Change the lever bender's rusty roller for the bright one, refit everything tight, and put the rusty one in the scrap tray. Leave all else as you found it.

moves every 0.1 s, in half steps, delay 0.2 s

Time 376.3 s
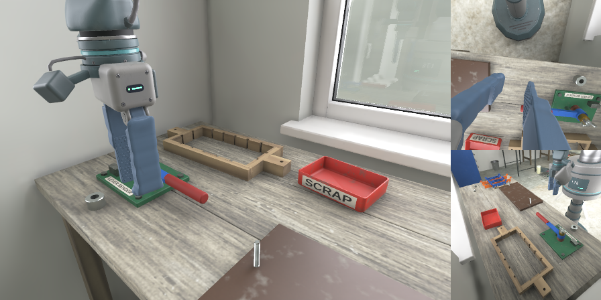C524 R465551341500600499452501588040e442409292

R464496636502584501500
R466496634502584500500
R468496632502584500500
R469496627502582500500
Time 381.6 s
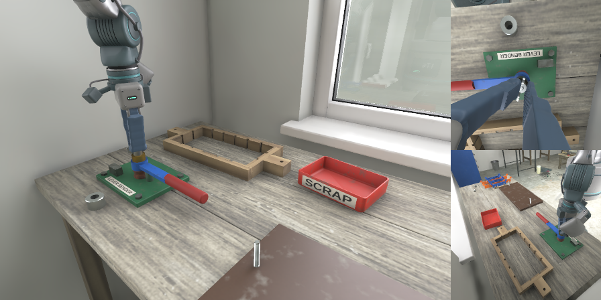C524 R450568395500600500455500589011e433442323

hold
R499494497498500499540
R499494497498500499540
R499494497498500499540
R499496497498500499539
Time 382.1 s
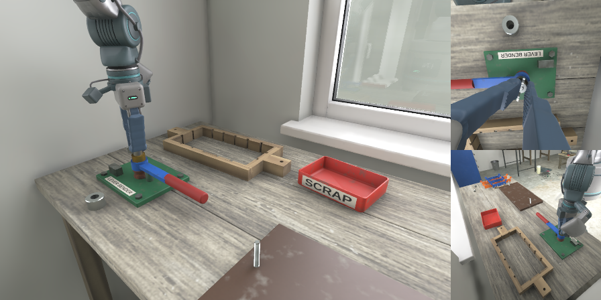C524 R449568395500600500454500589014e433442323

hold
hold
R497498496
R476496490500504500500
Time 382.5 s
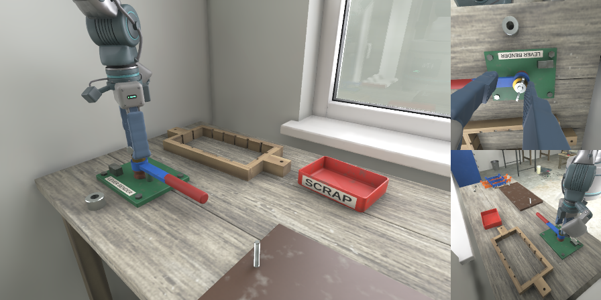C524 R449568395500600499454500589053e433442323

R457496482500508500500
R466496465500512500500
R492496452500512500500
R521496446500512500500
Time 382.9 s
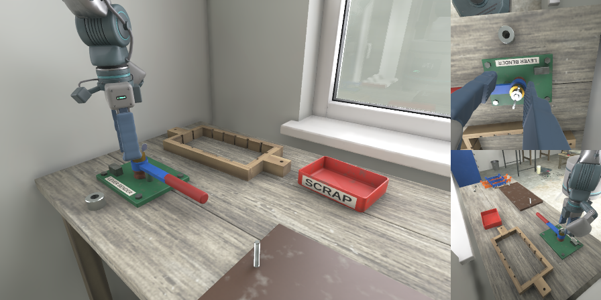C524 R443568391500600499459501591053e430439322

R534496452499512502500
R547498476499512502500
R553498501500510500500
R558498517500510500500
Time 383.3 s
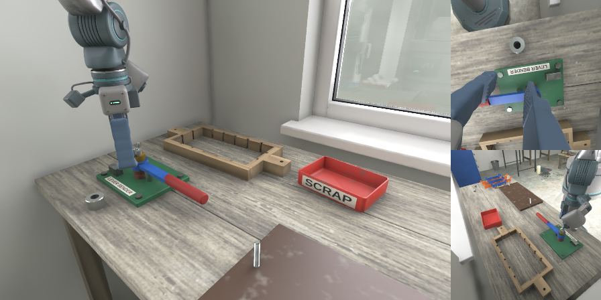C524 R449567384499600500466500594053e434435319

R554498523500512500500
R535496535500512500500
R510496545501512498500
R486496550501510498500
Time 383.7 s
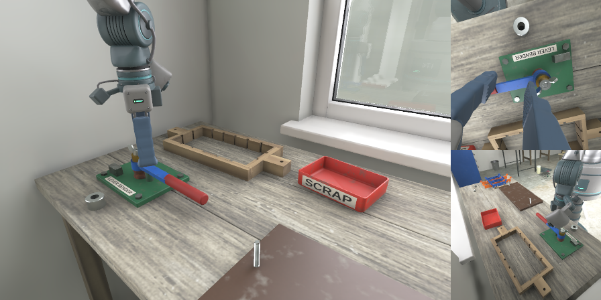C524 R459567390499600499474501597053e439439320

R469496546501510498500
R453498526502512500500
R444498502502512500500
R439496488502512500500
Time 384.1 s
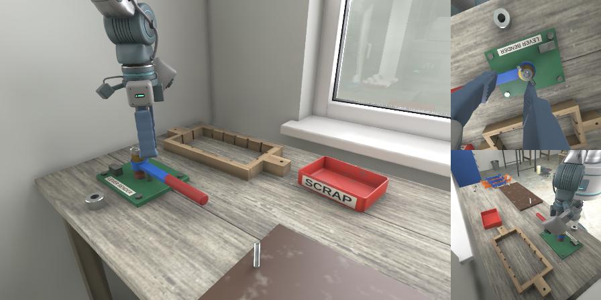C524 R454567397500600499481501598053e436445324

R440496481500510500500
R459496467500510500500
R482496451500512500500
R505496442500512500500
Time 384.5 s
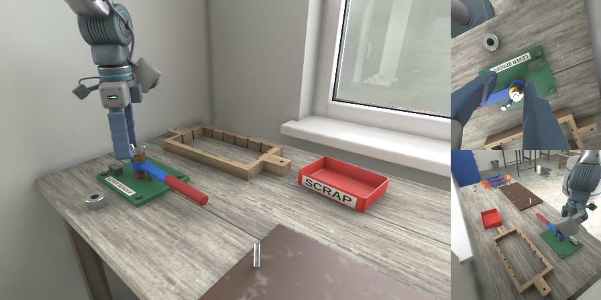C524 R443567393500600500489500599053e430440323

R521496446500512502500
R539496465500510502500
R555496487500512500500
R560498502500512500500
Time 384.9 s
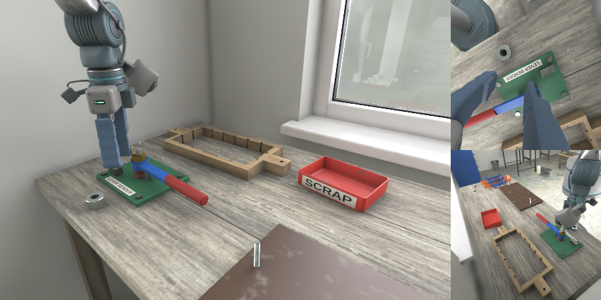C524 R446567385499600500497500600053e432434319

R560498507500512500500
R542498522500510500500
R523496541500510498500
R499498554500510498500
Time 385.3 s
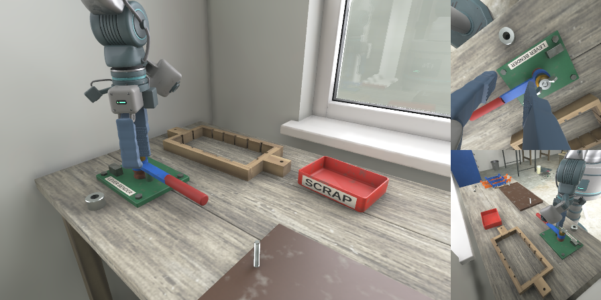C524 R457567387499600500505500600053e438437319

R483498553500512500500
R461498535500512500500
R447496517502512500500
R438496503502510500500
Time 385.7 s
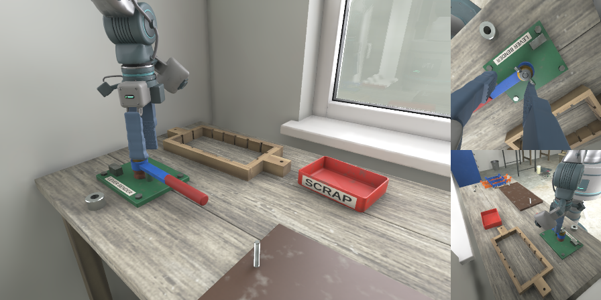C524 R454567397500600499514501599053e436444323

R439496498502510500500
R454496477500512500500
R470496457500512500500
R490496443500512502500
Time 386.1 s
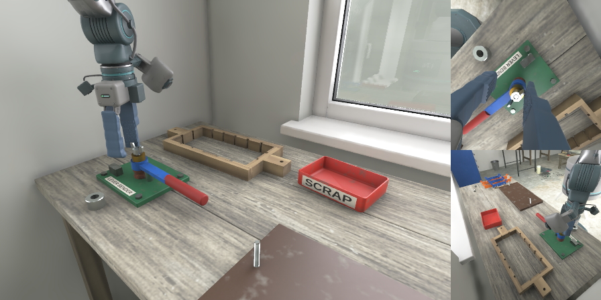C524 R444567396500600500520500598053e430442323

R507496443500510502500
R531496457500510500500
R549496474500510500500
R560498483498512501500
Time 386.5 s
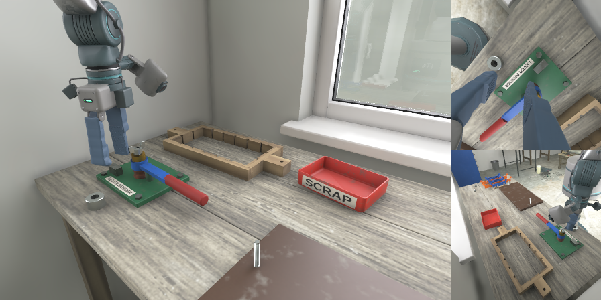C524 R444566386500600500527500596053e431435319

R560498490498512501500
R548498512500512500500
R533498535500512500500
R514498550500510500500
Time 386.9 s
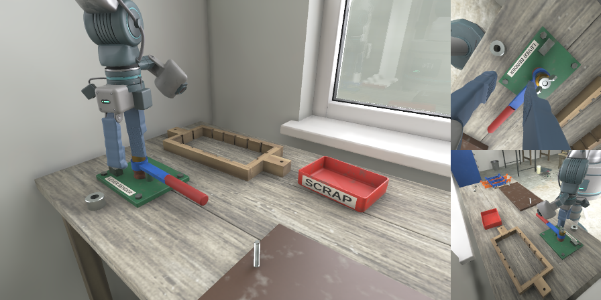C524 R455566385499600500535501594053e437436319

R496496555501510497500
R472496544501510497500
R453496531502512499500
R444496521502512499500
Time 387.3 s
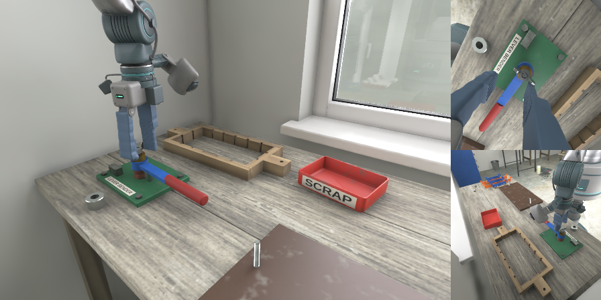C524 R456567395500600499542501591053e436443323

R443496514500512500500
R450498490500512500500
R460498465501510502500
R477496447501510502500
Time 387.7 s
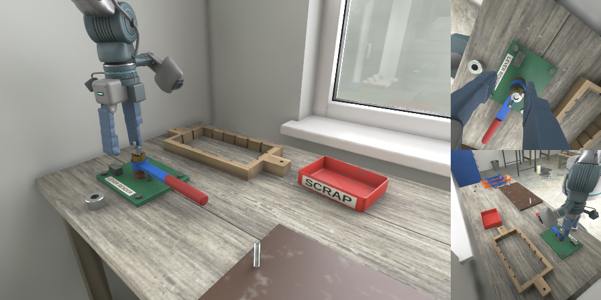C524 R445566398500600499550501587053e430443324

R494496443501512502500
R519496451500512500500
R541496461500512500500
R553496471500510500500
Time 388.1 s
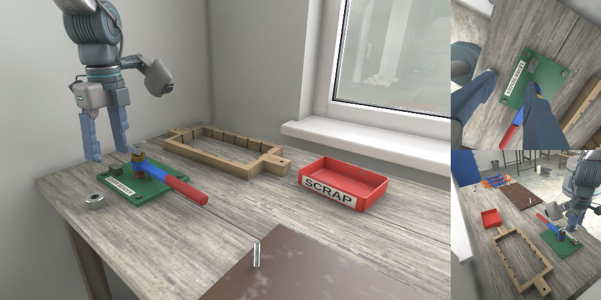C524 R443566388500600500556500583053e430436320

R556498475498512501500
R550496497498512501500
R544496524500512500500
R525498544499510498500
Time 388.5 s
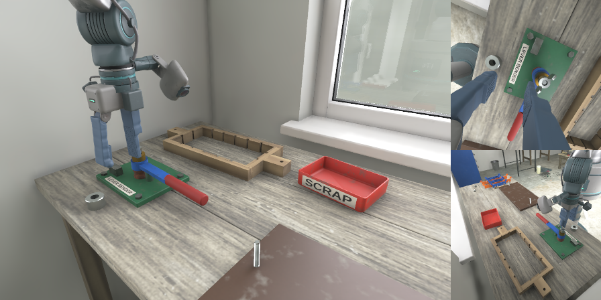C524 R453566384499600500563501578053e436435318

R509498552500510497500
R505498543502506499500
R511496530
R502496520
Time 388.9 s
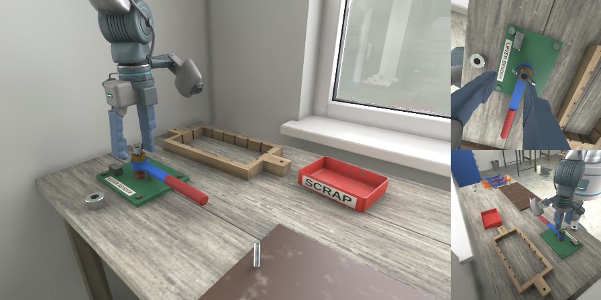C524 R457566393500600499568501574053e437441322

R486496518
R478498509500500500500
R486498502
R493498498
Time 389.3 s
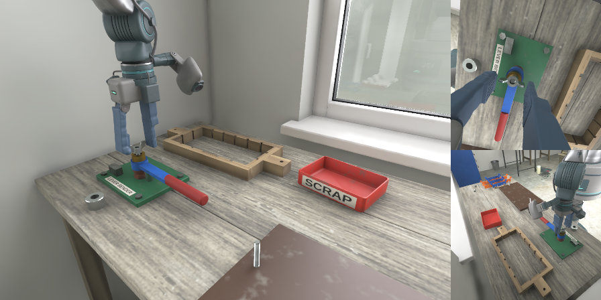C524 R455566397500600499568501574053e436444323

hold
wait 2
R501496499500500500460
R501496499500500500460
R500498497500500500460
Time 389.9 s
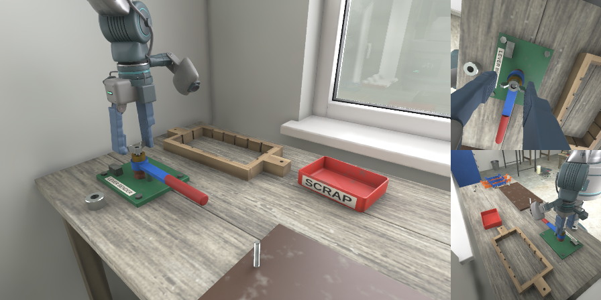C524 R454566397500600499568501574053e436444323

R500498497500500500460
R501498499501500499490
R503498500501500499490
R501498501501490501490
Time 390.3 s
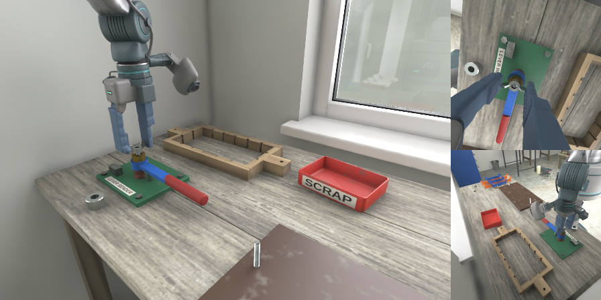C524 R454566397500600499568501574043e436444323

R497496503501472501500
R491496505502444499500
R485496507502412499500
R480496505502390499500
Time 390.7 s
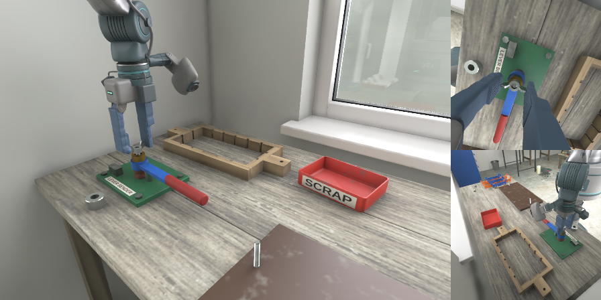C524 R454566398499600499558501581043e435444324

R477496503503382501500
R477496496500382502500
R478494491500380502500
R481494487501380502500
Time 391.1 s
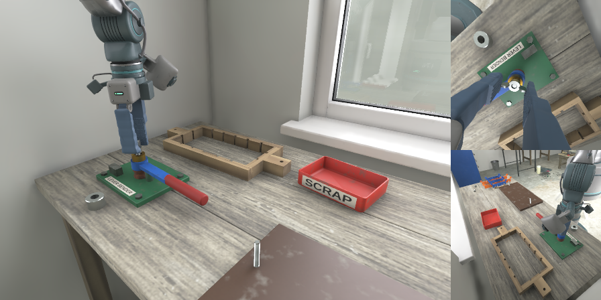C524 R450566399500600499487501599043e433444324

R484494483500380500500
R487494480500382500500
R491494477498384501500
R496488480499406503500
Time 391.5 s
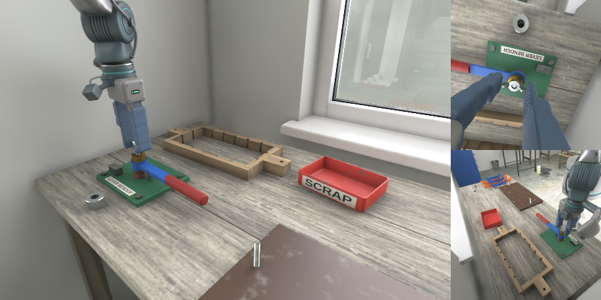C524 R446566396501600500418501557043e431441323

R498480486498438501500
R506470497500476500500
R515466509500504500500
R535476527500530500500
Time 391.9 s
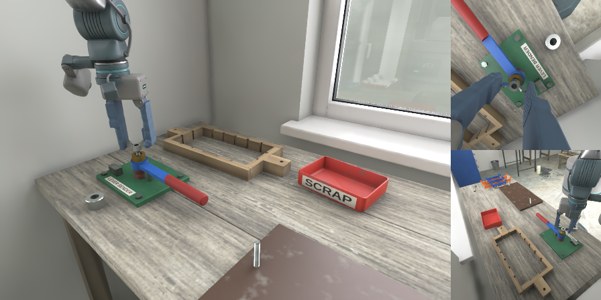C524 R445563394500600500400500504043e431437321

R555492549500552500500
R570512565500566500500
R577522571500574500500
R570534560502566499500
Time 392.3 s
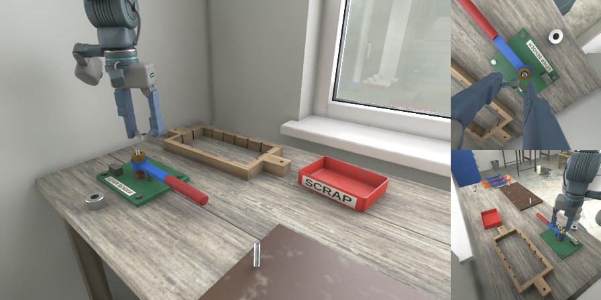C524 R453560401500600499404500528043e435446324

R555544546502552499500
R535558527503532498500
R518570514502516499500
R505572503502506499500
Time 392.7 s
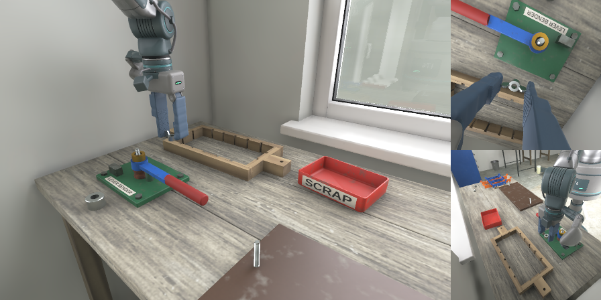C524 R466568412499600498424500565043e442466330

R500564497
R499546496
R499526496
R500510497
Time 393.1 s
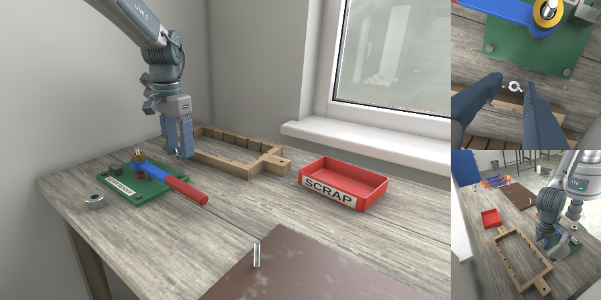C524 R467582413500600499427501568043e442477331

hold
R500498497
hold
hold
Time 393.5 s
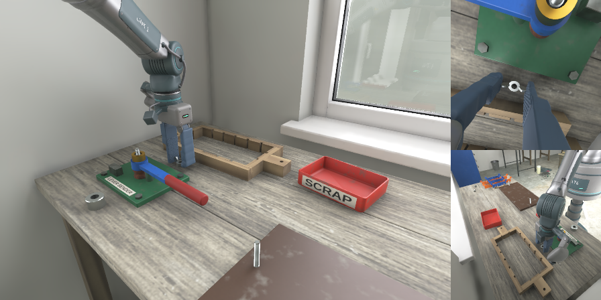C524 R467585414500600499427501568043e442478332

R500498497501500501510
hold
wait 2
R499494499
R496490498
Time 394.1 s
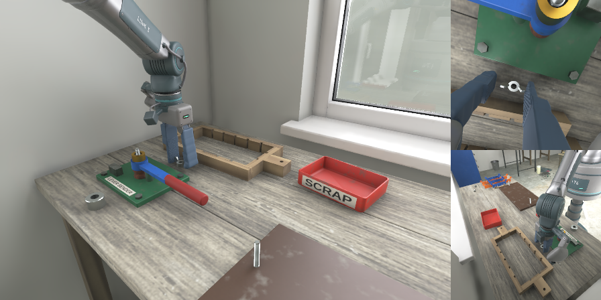C524 R467585414499600499427500568053e443478332

R494472500
R497444500
R497422500503502500500
R496416496503508503500
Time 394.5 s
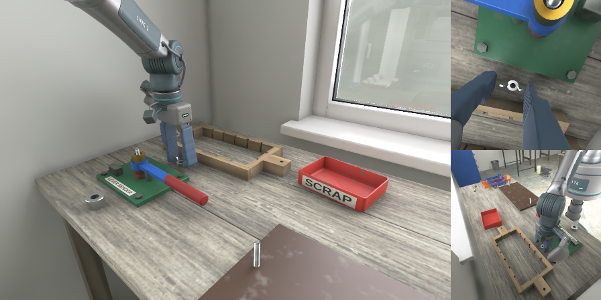C524 R466582414499600500427500568053e442475331

R493426493506520506500
R492442489508536511500
R486458485511550518500
R485470484512560524500
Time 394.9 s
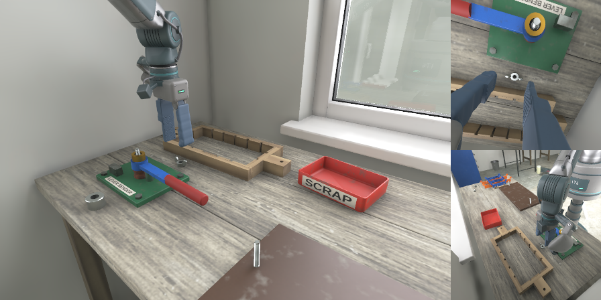C524 R465567414497600503433496574053e442460328

R483478482513566527500
R482482479513568530500
R480484476510568532500
R481484475506566536500
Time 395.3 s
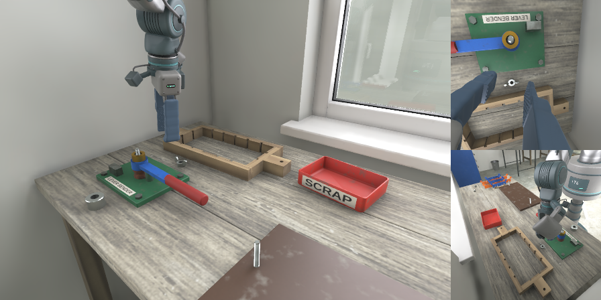C524 R462562411485598515472481594053e445448323

R482486474503564538500
R480486474502562540500
R478488471499562542500
R477490468498560545500
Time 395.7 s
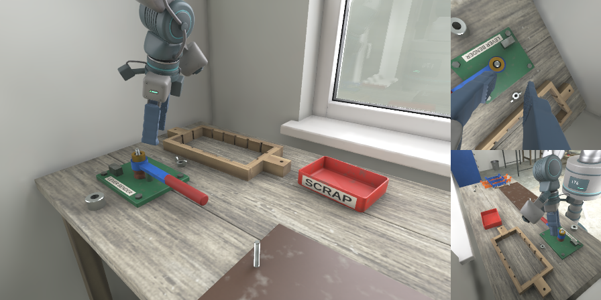C524 R458559407472591530522476594053e448439317

R477496471496554543500
R479506473496546541500
R482520481495534532500
R486536485498520521500
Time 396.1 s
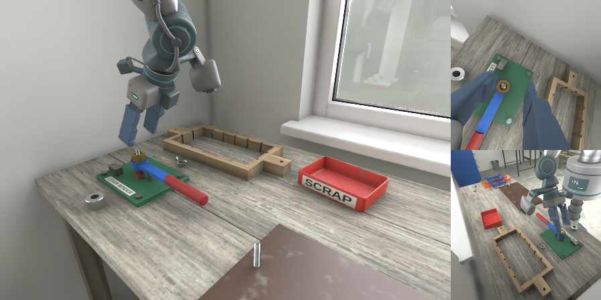C524 R454558401461582543563490577053e451436314

R490542490499510510500
R494540492
R496526496
R496518496
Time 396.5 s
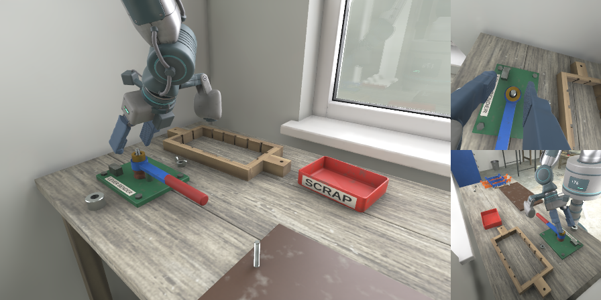C524 R452566399457577547574500567053e454441316

R497508497
hold
hold
hold
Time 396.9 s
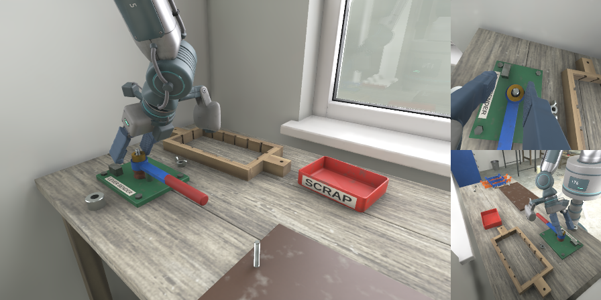C524 R451569398457577547574500567053e454443317

hold
hold
R499496499
hold
hold
R497498497
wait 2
R499498499500500500460
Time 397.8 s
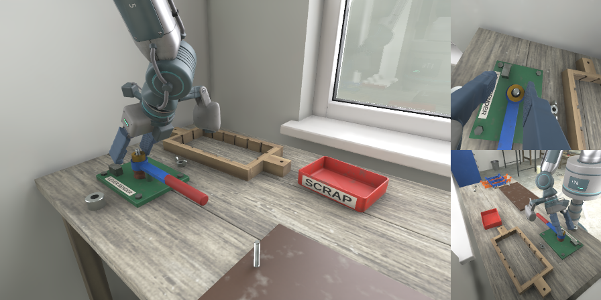C524 R451569398457577547574500567053e454443317

R499498499500500500460
R499498499500500500460
R500496497501500501465
hold
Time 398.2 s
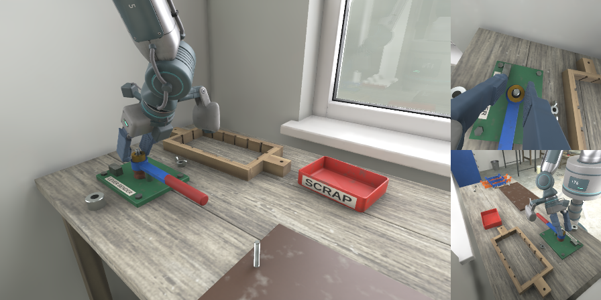C524 R451569398457577547574500567029e453443317

R501498499500500500500
R501494499
R500484497
R500470497
